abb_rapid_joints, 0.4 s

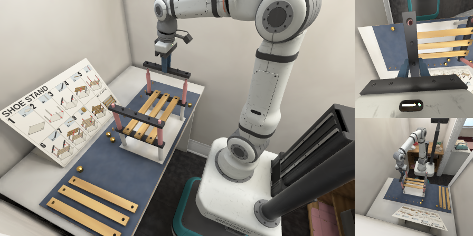R joints 25 5 103 0 72 -23, 454 -180 1168, 0 0 -100, 2 100 0, 25. Torso joints 503. Base. Camera 198 428 1572, 20 -64 -74, -93 -35 6
MoveAbsJ [24.6,4.5,103.3,-0.1,72.1,-23.5], vmax, fine, tool0;
g_MoveTo 25.0;
Set_torso [502.7];
Set_base [0.0,0.0,0.0];

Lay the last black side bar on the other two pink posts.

MoveAbsJ [24.4,4.9,104.7,-0.1,70.3,-23.8], vmax, fine, tool0;
g_MoveTo 15.2;
Set_base [0.1,0.0,0.0];
